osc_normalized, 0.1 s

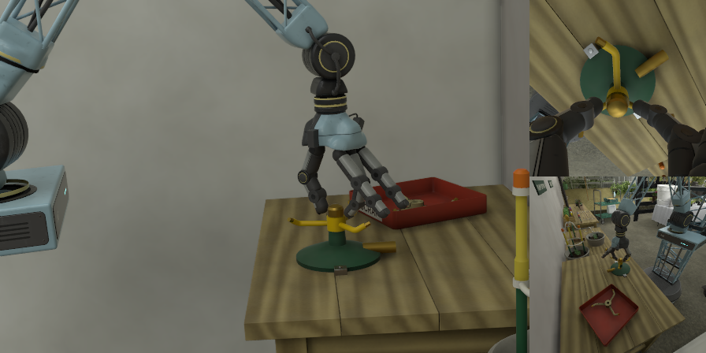R 677 -53 105, -1 1 -100, 60 -80 -1, 40, tips 0 -33 176, 30 125 157, 0 31 178, -30 123 158. Camera 308 -1335 466, 18 96 -22, 98 -20 -8

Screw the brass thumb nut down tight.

[0.000, 0.000, 0.000, 0.000, 0.000, -0.012, 0.60, 0.000, 0.013, 0.000, 0.000, 0.000, 0.000, 0.000, -0.022, 0.000, 0.000, 0.000, 0.000]
